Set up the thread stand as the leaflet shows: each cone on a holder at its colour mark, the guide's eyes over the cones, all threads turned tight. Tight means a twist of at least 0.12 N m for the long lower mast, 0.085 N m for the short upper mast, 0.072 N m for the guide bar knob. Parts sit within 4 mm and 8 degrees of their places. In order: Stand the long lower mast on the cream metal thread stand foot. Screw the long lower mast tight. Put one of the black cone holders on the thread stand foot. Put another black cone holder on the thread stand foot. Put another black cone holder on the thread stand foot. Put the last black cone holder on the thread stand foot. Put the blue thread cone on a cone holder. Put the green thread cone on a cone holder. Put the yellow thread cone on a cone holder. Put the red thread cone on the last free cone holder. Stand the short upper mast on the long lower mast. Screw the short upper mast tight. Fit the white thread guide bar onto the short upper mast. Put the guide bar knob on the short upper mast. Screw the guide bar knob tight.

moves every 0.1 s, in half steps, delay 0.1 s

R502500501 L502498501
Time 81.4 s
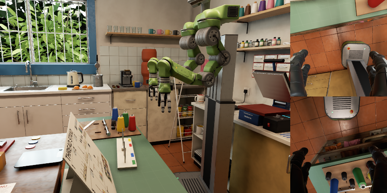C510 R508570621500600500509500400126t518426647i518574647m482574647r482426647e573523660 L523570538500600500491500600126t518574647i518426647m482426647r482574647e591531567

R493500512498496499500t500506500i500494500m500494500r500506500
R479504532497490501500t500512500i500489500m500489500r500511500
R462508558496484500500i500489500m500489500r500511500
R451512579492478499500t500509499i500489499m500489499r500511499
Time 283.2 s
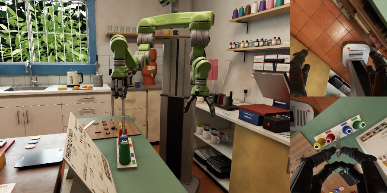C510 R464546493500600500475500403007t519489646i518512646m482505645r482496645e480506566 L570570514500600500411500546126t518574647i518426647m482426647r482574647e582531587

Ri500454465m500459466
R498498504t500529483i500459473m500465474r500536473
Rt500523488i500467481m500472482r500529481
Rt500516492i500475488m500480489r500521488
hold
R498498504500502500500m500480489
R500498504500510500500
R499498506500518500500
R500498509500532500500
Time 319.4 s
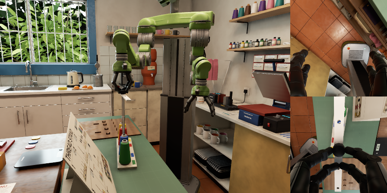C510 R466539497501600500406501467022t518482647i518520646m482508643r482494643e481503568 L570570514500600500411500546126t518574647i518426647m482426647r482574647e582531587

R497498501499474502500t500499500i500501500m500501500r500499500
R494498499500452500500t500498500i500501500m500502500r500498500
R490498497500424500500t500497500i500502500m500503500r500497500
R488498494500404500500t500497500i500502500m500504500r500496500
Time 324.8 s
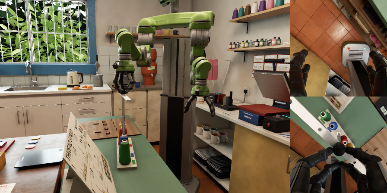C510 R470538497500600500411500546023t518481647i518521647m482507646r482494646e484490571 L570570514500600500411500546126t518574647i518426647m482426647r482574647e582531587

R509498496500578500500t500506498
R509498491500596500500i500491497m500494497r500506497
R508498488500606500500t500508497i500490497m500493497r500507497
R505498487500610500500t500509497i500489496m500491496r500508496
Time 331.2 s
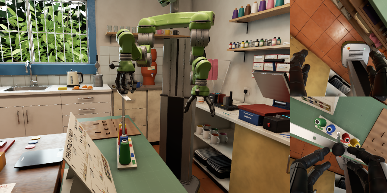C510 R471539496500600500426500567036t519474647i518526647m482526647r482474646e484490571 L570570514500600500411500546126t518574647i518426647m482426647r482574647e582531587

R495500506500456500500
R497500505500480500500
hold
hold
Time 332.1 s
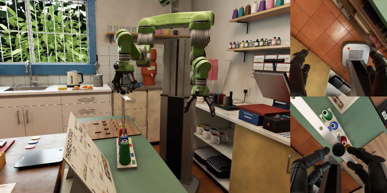C510 R469539497500600500407500536036t519474647i518526647m482526647r482474646e483489572 L570570514500600500411500546126t518574647i518426647m482426647r482574647e582531587

Rt500505500i500495500m500495500r500504500
Rt500505500i500495500m500495500r500504500
Rt500505500i500495500m500495500r500504500
Rt500501500i500499500m500495500r500504500
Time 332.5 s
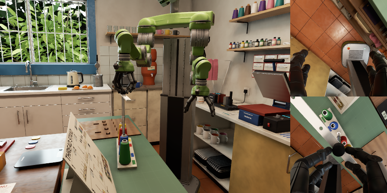C510 R469539497500600500407500536026t519479647i518522647m482521647r482478646e483489572 L570570514500600500411500546126t518574647i518426647m482426647r482574647e582531587

Rm500495500r500504500
Ri500500499m500495500r500504500
Rm500495500r500504500
Rm500495500r500504500
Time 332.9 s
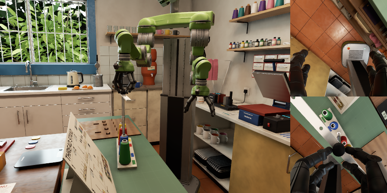C510 R469539497500600500407500536026t519480647i518522647m482515647r482482646e483489572 L570570514500600500411500546126t518574647i518426647m482426647r482574647e582531587

Rm500495500r500504500
Rm500495500r500504500
Rm500495500r500504500
Rm500495500r500504500
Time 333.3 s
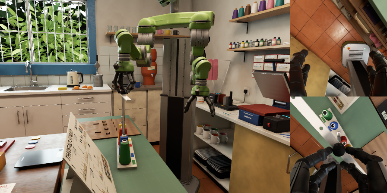C510 R470539497500600500407500536026t519480647i518522647m482509647r482487646e483489572 L570570514500600500411500546126t518574647i518426647m482426647r482574647e582531587

Rm500496500r500505500
hold
Rr500505500
Rt500502500i500498500m500497499r500502500
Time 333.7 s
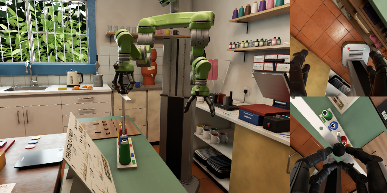C510 R470539497500600500407500536026t519480647i518522647m482506647r482492647e483489572 L570570514500600500411500546126t518574647i518426647m482426647r482574647e582531587

Rt500506498i500493498m500492496r500506497
Rt500509497i500488497m500487494r500511495
Rt500510496i500486495m500485492r500513493
Rm500486493
R501498503500506500500t500510497r500513494
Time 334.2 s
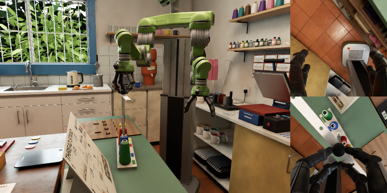C510 R470539497500600500407500536023t519482646i518520646m482504646r482493646e483489572 L570570514500600500411500546126t518574647i518426647m482426647r482574647e582531587

R504498502500516500500
R504496500500536500500i500487496
R508496497500558500500
R509498496500578500500
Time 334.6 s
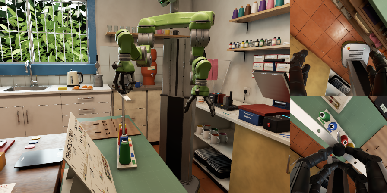C510 R470539496501600500415500552023t519482647i518520646m482504646r482493646e484490571 L570570514500600500411500546126t518574647i518426647m482426647r482574647e582531587

R509498491499596502500
R508498488499606502500
R506498488500608500500
R502498487498608499500
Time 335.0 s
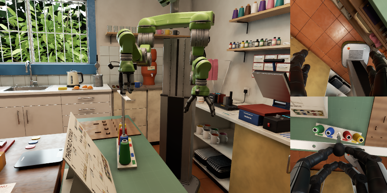C510 R472539494500600500469500595022t519482647i518521646m482504646r482493646e484493568 L570570514500600500411500546126t518574647i518426647m482426647r482574647e582531587

R497498487500610500500
R495498488500610500500
R493498487500610500500
R489498490500610500500
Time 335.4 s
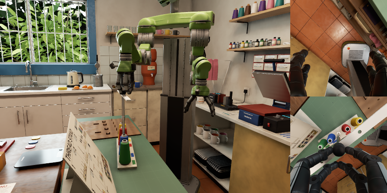C510 R472539490500600500546500589022t519482647i518521646m482504646r482493646e484496564 L570570514500600500411500546126t518574647i518426647m482426647r482574647e582531587

R488498494500610500500
R487498495500610500500
R486498497500610500500
R484498501500610500500
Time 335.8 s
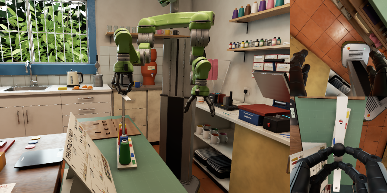C510 R469539488500600500596500528022t519482647i518520646m482504646r482493646e482498561 L570570514500600500411500546126t518574647i518426647m482426647r482574647e582531587

R484498505500610500500
R485498508500608500500
R487498512500610500500
R488498514500610500500e494502508
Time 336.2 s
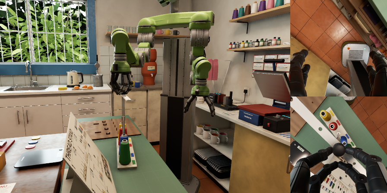C510 R465539488500600500587500450022t519482647i518520646m482504646r482493646e480500560 L570570514500600500411500546126t518574647i518426647m482426647r482574647e582531587

R492498516500610500500e495494513
R493498519500610500500e497492514
R497498519500610500500e499494515
R500498518500608500500e501494516
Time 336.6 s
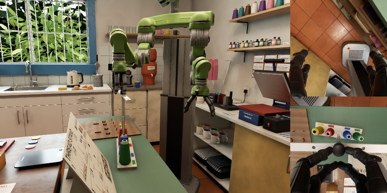C510 R463539491500600500524500403022t519482647i518520646m482504646r482493646e479500563 L570570514500600500411500546126t518574647i518426647m482426647r482574647e582531587

R502498519500608500500e501494516
R506498519500610500500e502500514
R509498518500610500500e503508513
R511500514500598500500
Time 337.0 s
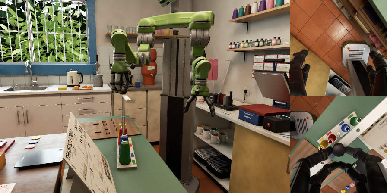C510 R464539495500600500448500415022t519482647i518520646m482504646r482493646e480500566 L570570514500600500411500546126t518574647i518426647m482426647r482574647e582531587

R509498509500574500500
R505498507501544498500
R503498504500520500500
hold
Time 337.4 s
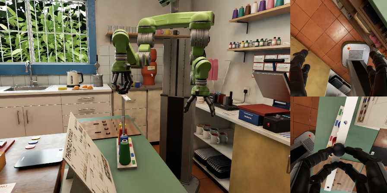C510 R465539496501600500415500447022t519482647i518520646m482504646r482493646e481502567 L570570514500600500411500546126t518574647i518426647m482426647r482574647e582531587

hold
hold
R499498502500496500500t500505498i500493498m500493497r500507497
R499498502498492499500t500499500i500499500m500499500r500501500
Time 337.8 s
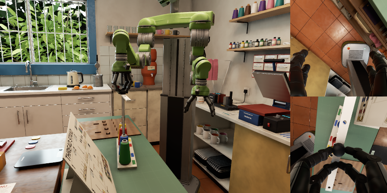C510 R466539496500600500414500448022t519482647i518520646m482504646r482493646e481502567 L570570514500600500411500546126t518574647i518426647m482426647r482574647e582531587

R496498500498474499500i500501500m500501500r500499500
R494498499500452500500t500499500i500502500m500502500r500498500
R492498494500426500500t500498500i500503500m500502500
R491500491500408500500t500497500i500503500m500503500r500497500
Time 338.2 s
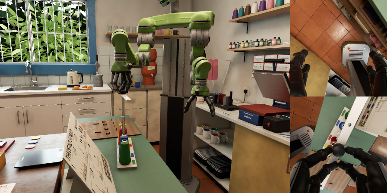C510 R465539495500600500430500428026t519480647i518522647m482506647r482491647e480501567 L570570514500600500411500546126t518574647i518426647m482426647r482574647e582531587

R492498489500398500500t500492500i500508500m500512500r500487500
R495498488500396500500t500491499i500508500m500520500r500484500
R499498488498396499500t500495500i500505500r500486500
R502498487497396501500t500500499i500501500
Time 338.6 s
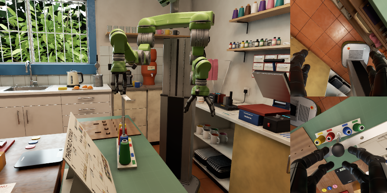C510 R463539492501600501497501400042t519471647i518529647m482519647r482479647e480497565 L570570514500600500411500546126t518574647i518426647m482426647r482574647e582531587

R505498489497396501500t500503500i500498500e502470492
R508496488500396500500i500497500
R512498490500396500500
R513498493497398501500
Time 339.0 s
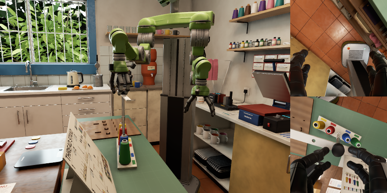C510 R464539489500600501567500426039t519473647i518528647m482526647r482474647e480491564 L570570514500600500411500546126t518574647i518426647m482426647r482574647e582531587

R513498496497396501500
R514498498500396500500
R517498502500396500500e506490496
R517498506500396500500e506502501
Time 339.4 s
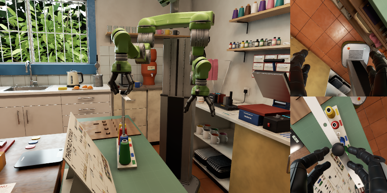C510 R467539488500600500600500493037t519473647i518527647m482527647r482474647e481487563 L570570514500600500411500546126t518574647i518426647m482426647r482574647e582531587

R516498508498396499500e507504504
R513498509498396499500e506504505
R512500513500396500500e505504507
R510498516499396502500e506504510
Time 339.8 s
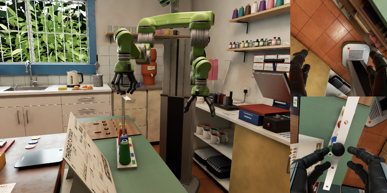C510 R471539489501600500577500564037t519473647i518527647m482527647r482474647e483488564 L570570514500600500411500546126t518574647i518426647m482426647r482574647e582531587

R509498518499396502500e505504512
R506498519500396500500e503508511
R502500519500396500500e501504512
R497500519500396500500e499504511
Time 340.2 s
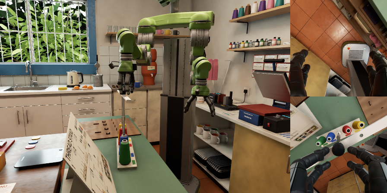C510 R472539492500600500512500599037t519473647i518527647m482527647r482474647e484489567 L570570514500600500411500546126t518574647i518426647m482426647r482574647e582531587

R495498518500396500500e499502511
R494498517500396500500e497504510
R491500518500396500500e495504509
R490500515500400500500e495502506
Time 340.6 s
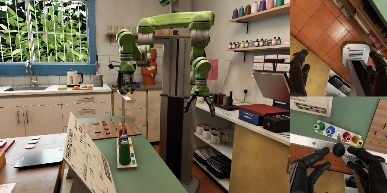C510 R471539495500600500440501580037t519473647i518527647m482527647r482474647e484490570 L570570514500600500411500546126t518574647i518426647m482426647r482574647e582531587

R490498511500418500500e495498504
R492498507500440500500e496500500
R495498504500468500500e496504498
R498498504
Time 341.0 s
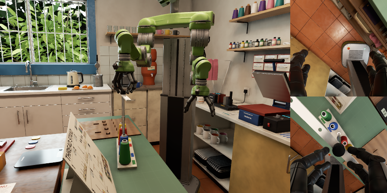C510 R470539496501600500407501538037t519473647i518527647m482527647r482474647e483490571 L570570514500600500411500546126t518574647i518426647m482426647r482574647e582531587

hold
hold
Rt500505500i500495500m500494500r500505500
hold
Rt500505500i500494500r500505500
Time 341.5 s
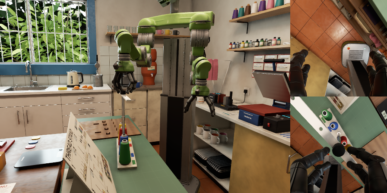C510 R469539496500600500407500537033t519476647i518525647m482524647r482475647e483491571 L570570514500600500411500546126t518574647i518426647m482426647r482574647e582531587

Rt500505500i500494500m500494500r500505500
Rt500505500i500494500m500494500r500505500
Rt500505500i500498500m500494500r500505500
Rt500500499i500500499m500494500r500505500
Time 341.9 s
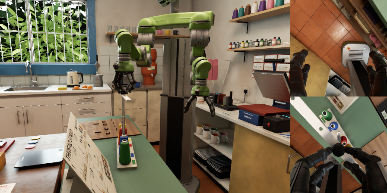C510 R469539496500600500407500537024t519480647i518521647m482518647r482481647e483491571 L570570514500600500411500546126t518574647i518426647m482426647r482574647e582531587

Rt500499499m500494499r500505500
Ri500499499m500494499r500505500
Rm500494500r500505500
Rr500505500
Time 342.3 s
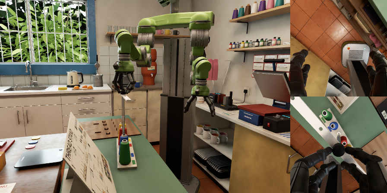C510 R469539496500600500407500537026t519479646i518521647m482511646r482487647e483491571 L570570514500600500411500546126t518574647i518426647m482426647r482574647e582531587

Rm500496500r500505500
Rm500495500r500505500
Rr500505500
Rt500502499i500496499m500496498r500504498
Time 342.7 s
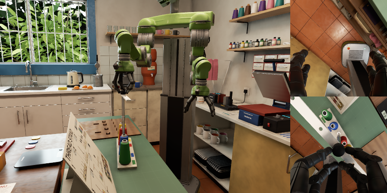C510 R469539496500600500407500537026t519479646i518521647m482506647r482492647e483491571 L570570514500600500411500546126t518574647i518426647m482426647r482574647e582531587

Rt500506498i500491497m500492495r500508495
Rt500509497i500486495m500487493r500513493
Rm500488494r500512494
R501498503500506500500
R504498502500516500500
R506498501500534500500
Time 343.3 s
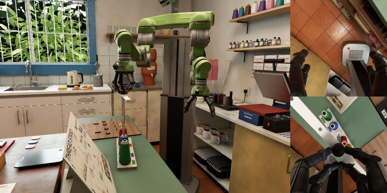C510 R470539496501600500408500540022t519481646i518519646m482505646r482493646e483491571 L570570514500600500411500546126t518574647i518426647m482426647r482574647e582531587

R507498499500556500500
R509498496500580500500
R511498492500598500500
R510498489500606500500
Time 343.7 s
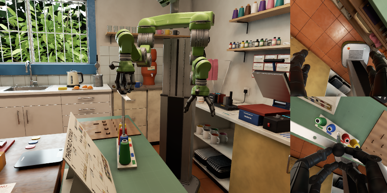C510 R471539495501600500436500577022t519481646i518519646m482505646r482493646e484493570 L570570514500600500411500546126t518574647i518426647m482426647r482574647e582531587

R506498488500610500500
R503498486500610500500
R500498487500610500500
R496498487500612500500
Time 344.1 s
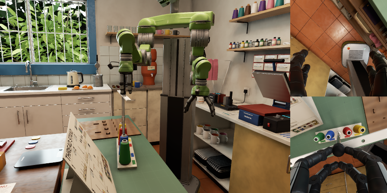C510 R472539492501600500510500599022t519481646i518519646m482505646r482493646e484496566 L570570514500600500411500546126t518574647i518426647m482426647r482574647e582531587

R492498489500612500500
R489498490500610500500
R488498494500610500500
R485498494500610500500
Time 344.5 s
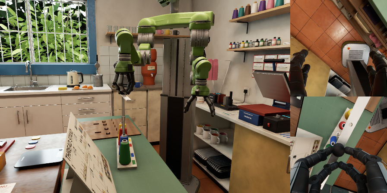C510 R471539489501600500579500561022t519481646i518519646m482505646r482493646e483498562 L570570514500600500411500546126t518574647i518426647m482426647r482574647e582531587

R485498499500610500500
R483498503500612500500
R484498505500612500500
R485498508500610500500
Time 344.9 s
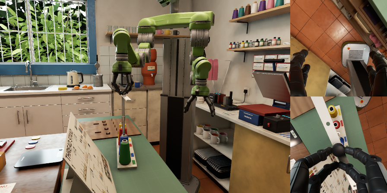C510 R467539488500600500599500484022t519481646i518519646m482505646r482493646e481500560 L570570514500600500411500546126t518574647i518426647m482426647r482574647e582531587

R485498512500610500500
R488498514500598500500e493496505
R492498512501574498500e495488509
R497498510500544500500e497490505
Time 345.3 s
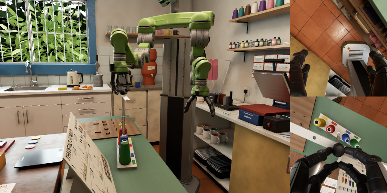C510 R464539490500600500562500422022t519481646i518519646m482505646r482493646e480502561 L570570514500600500411500546126t518574647i518426647m482426647r482574647e582531587

R499498506500520500500
hold
hold
Rt500512496i500483494m500484492r500516492
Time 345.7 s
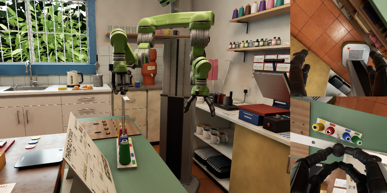C510 R464539490500600500551500414022t518481646i518519646m482505646r482493646e479501562 L570570514500600500411500546126t518574647i518426647m482426647r482574647e582531587

Rt500522490i500469485m500471481r500530481
Rt500533482i500456472m500459466r500542467
Rt500533481i500455471m500459465r500542466
Rm500459465
R500498504500502500500
R500496504500510500500
R499496506500520500500
